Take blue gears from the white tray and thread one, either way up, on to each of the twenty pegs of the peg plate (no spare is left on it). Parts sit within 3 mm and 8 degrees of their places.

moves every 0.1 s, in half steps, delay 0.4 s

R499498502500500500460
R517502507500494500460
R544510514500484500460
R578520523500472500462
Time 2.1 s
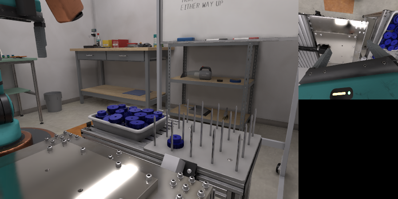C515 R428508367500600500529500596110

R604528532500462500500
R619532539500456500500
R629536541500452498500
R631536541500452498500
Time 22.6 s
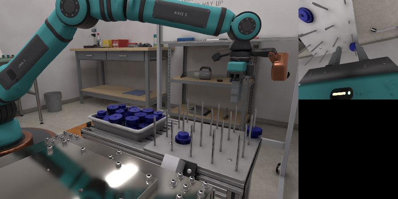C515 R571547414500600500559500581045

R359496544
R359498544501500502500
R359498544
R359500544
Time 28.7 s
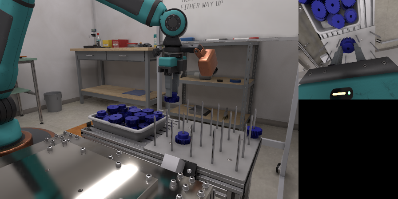C515 R523543420499600502559499581035

R626500438
R623500438
R623500438499500498500
R617500440
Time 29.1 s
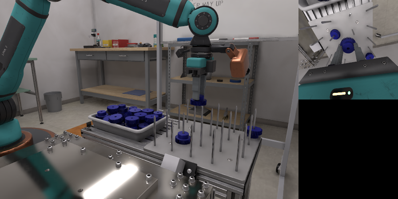C515 R544544410499600501559500581035

R599500449
R576500461
R546498478
hold
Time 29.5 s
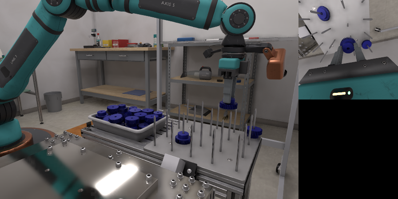C515 R565544399500600501559500581035

hold
hold
hold
hold
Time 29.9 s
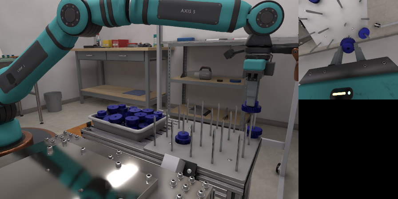C515 R577544393500600500559500581035

hold
R498506501
R498516501
R498526501
R498532501
R498540501
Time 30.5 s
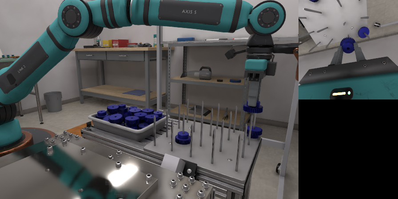C515 R578544393500600500559500581035

R498550501
R498568501
R498584501
R498590501
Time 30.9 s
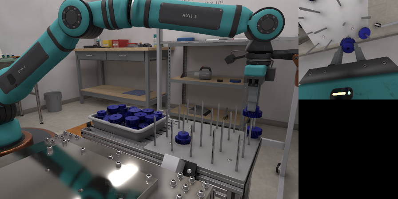C515 R578549393500600500559500581035

R497582500
R497562500
R497544500499500498514
R498524501500500500510
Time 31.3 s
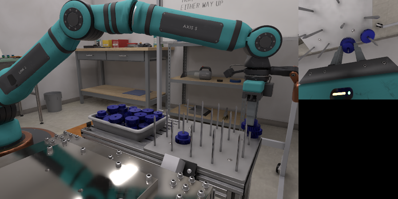C515 R578561393500600500559500581035

hold
R498502501500500500500
hold
hold
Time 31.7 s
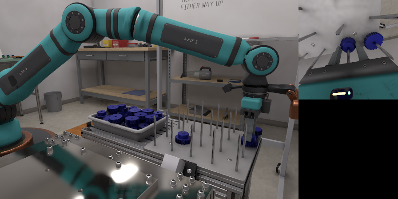C515 R578572393500600500559500581047

R498466501
R498434501
R497394500
R491374502
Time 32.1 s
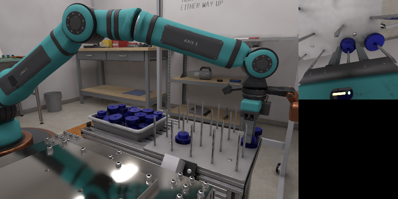C515 R578573393500600500559500581045

R463382514
R428406531
R394440545
R376468551
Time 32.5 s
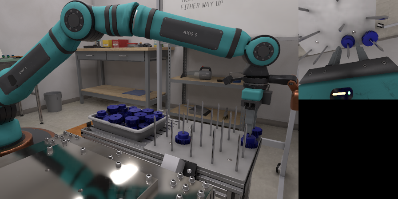C515 R578562393500600500559500581045

R366486554
R364496555
R363496556
R363496556
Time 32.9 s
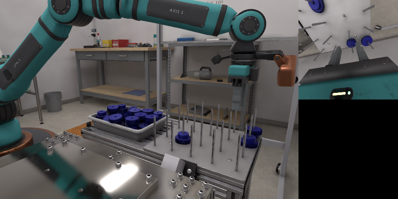C515 R566548398500600500559500581045

R363496556
R363496556
R363498556
R362500556
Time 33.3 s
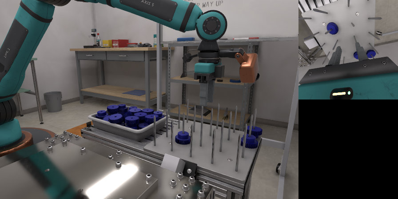C515 R544547407501600500559500581045

R362502556
R363502556
R363504556
R364506555
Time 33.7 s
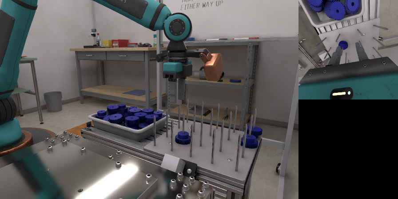C515 R522547417501600500559500581045

R365508556
R365508556
R364508558
R363508556
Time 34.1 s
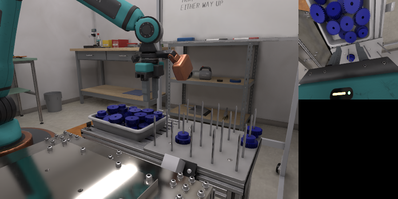C515 R499548426501600500559500581045

R364510555
R370510553
R390508546
R416504534
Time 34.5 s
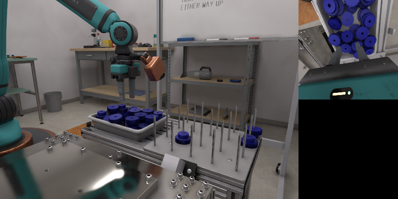C515 R477550435501600500559500581045

R448502521
R473500510
hold
hold
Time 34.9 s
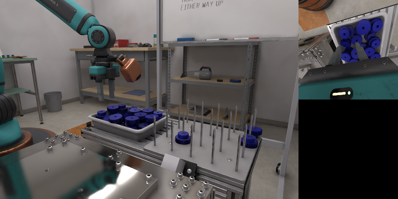C515 R457552443501600500559500581045

hold
hold
hold
R500526500
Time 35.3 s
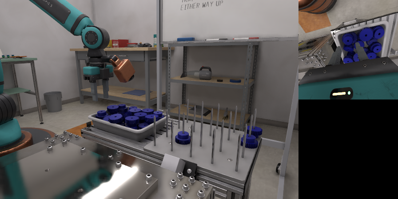C515 R452552445500600500559500581045

R500552500
R499568498
R499564498
R497552500
R498540501
R498524501
hold
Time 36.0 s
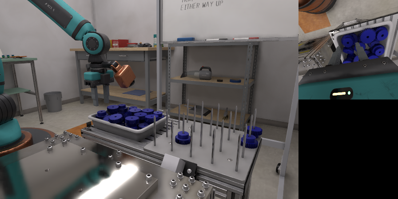C515 R453559445500600500559500581045

hold
R497498500500500500482
hold
hold
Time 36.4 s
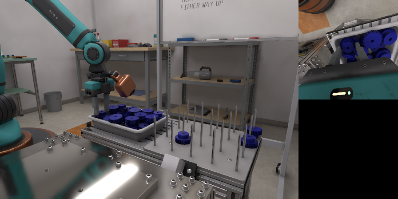C515 R453567445500600500559500581045

hold
R500496500
R500480500
R500458500
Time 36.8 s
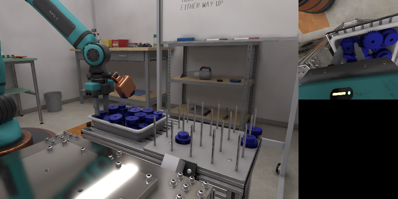C515 R452567445500600500559500581035

R502432499
R505414496
R513414491
R521428485
R518454487
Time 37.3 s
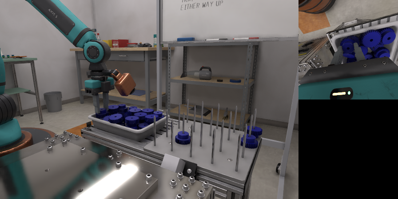C515 R453563445500600500559500581035

R511476492
hold
hold
hold
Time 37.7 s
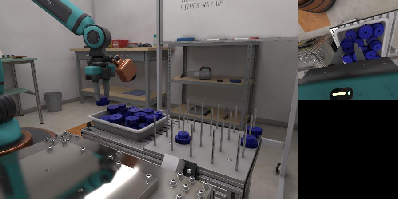C515 R455551444500600500559500581035

R521484487
R544472472
R576466451
R598470438
R609478429
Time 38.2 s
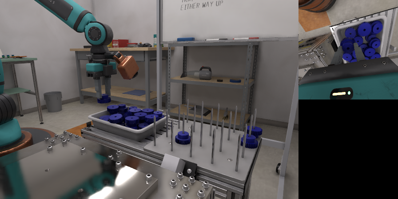C515 R456549443500600500559500581035

R616486424
R616492424
R618496425
R618500424
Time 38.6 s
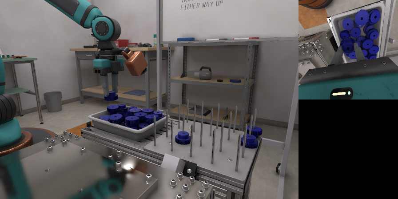C515 R466545437500600501559500581035

R618500425
R618500424
R618500424
R617500426
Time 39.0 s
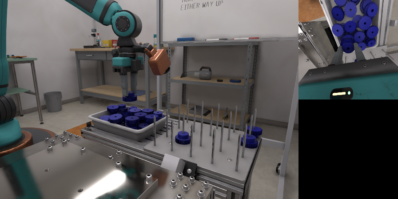C515 R486543424499600501559500581035

R617500426
R618500425
R618500425
R618500425
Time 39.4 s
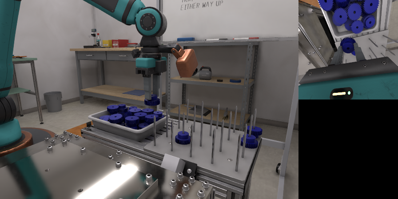C515 R506543412499600501559500581035

R617500426
R617498426
R617500426
R617500426
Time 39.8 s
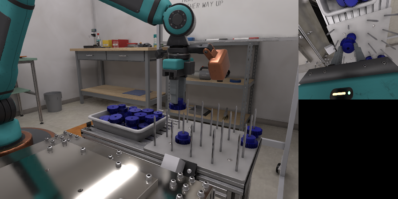C515 R525544399499600501559500581035

R612500429
R595500440
R573498454
R544498472
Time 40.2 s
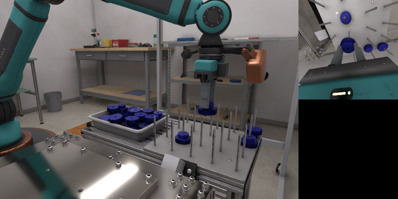C515 R545544387499600500559500581035

R520496487
hold
hold
hold
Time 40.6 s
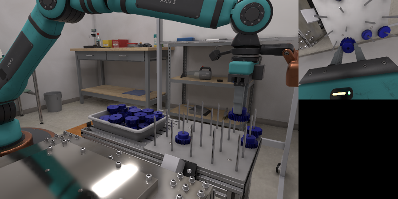C515 R562545376499600501559500581035

hold
hold
R500506503
R501516504
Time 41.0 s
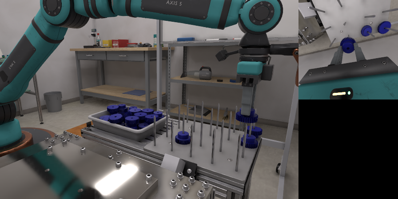C515 R565545374500600500559500581035

R501526504
R500532503
R498540501
R498550501
R498570501
R498586501
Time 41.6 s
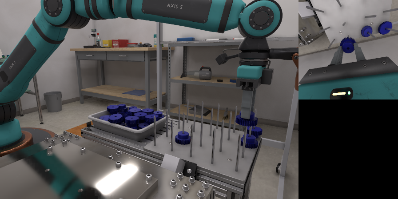C515 R565548375500600500559500581035

R498590501
R498582501
R498562501
R498542501500500500514
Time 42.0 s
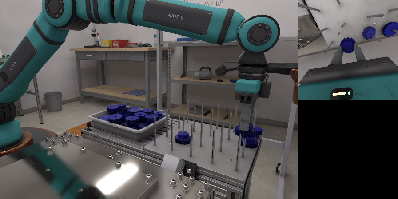C515 R565557375500600500559500581035

R498524501500500500509
hold
hold
hold
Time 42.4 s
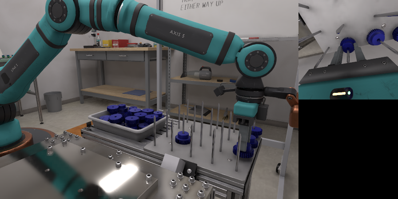C515 R565570375500600500559500581035

hold
R498468501
R498436501
R498396501
R495378504
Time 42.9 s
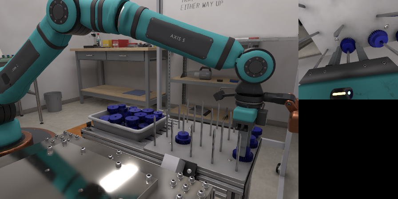C515 R565573375500600500559500581044

R474382522499504498500
R448400544499508498515
R422434566499516498500
R405464580499524498500
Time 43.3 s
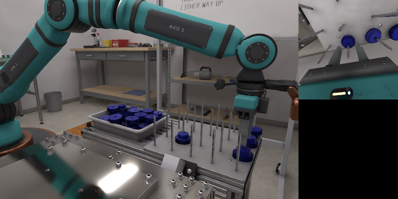C515 R565563375500600500559500581044

R396486587499528498500
R395494592499530498500
R393496593499530499500
R391496592499530499500
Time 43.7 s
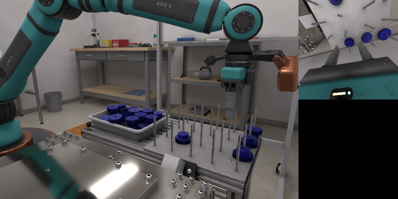C515 R556548382501600500564500577059

R391498592500530497500
R391496591501530498500
R392498590501530498500
R392500590500530500500
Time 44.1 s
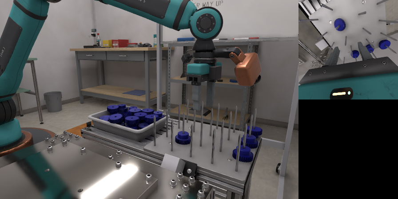C515 R539547397502600499576500565059

R394508591498530499500
R399516585498528499500
R417524571500522500500
R436526553500514500500
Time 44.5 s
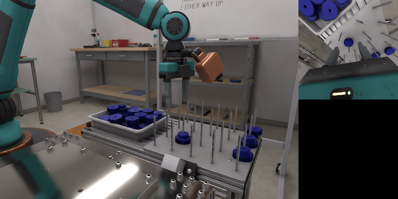C515 R522547412503600498586498551059

R461520533
hold
hold
hold
